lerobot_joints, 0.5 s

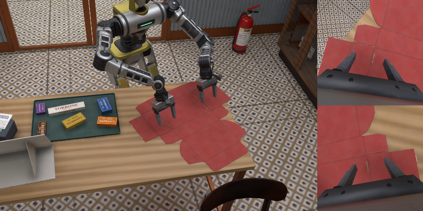R joints 97 36 -110 83 -100 57 52, 598 -193 57, 41 3 -91, 1 -100 -3, 80. L joints 62 18 -55 79 41 -90 -133, 593 98 57, 40 -2 -91, 1 -100 3, 80. Torso joints 321. Base. Camera 1503 -979 1377, -55 44 -71, 58 81 5
{"right_j1.pos": 97.3, "right_j2.pos": 35.9, "right_j3.pos": -110.3, "right_j4.pos": 82.7, "right_j5.pos": -100.1, "right_j6.pos": 57.4, "right_j7.pos": 51.8, "right_grip.pos": 73, "left_j1.pos": 62.3, "left_j2.pos": 17.8, "left_j3.pos": -55.0, "left_j4.pos": 79.3, "left_j5.pos": 41.1, "left_j6.pos": -90.2, "left_j7.pos": -133.4, "left_grip.pos": 73, "t1.pos": 321.2, "forward.pos": 0.0, "left.pos": 0.0, "turn_left.pos": 0.0}

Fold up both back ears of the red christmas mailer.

{"right_j1.pos": 91.6, "right_j2.pos": 28.6, "right_j3.pos": -105.4, "right_j4.pos": 56.6, "right_j5.pos": -91.6, "right_j6.pos": 54.3, "right_j7.pos": 31.3, "right_grip.pos": 73, "left_j1.pos": 68.0, "left_j2.pos": 14.0, "left_j3.pos": -53.5, "left_j4.pos": 56.6, "left_j5.pos": 42.9, "left_j6.pos": -78.2, "left_j7.pos": -146.7, "left_grip.pos": 73, "t1.pos": 321.2, "forward.pos": -0.1, "left.pos": 0.0, "turn_left.pos": 0.0}
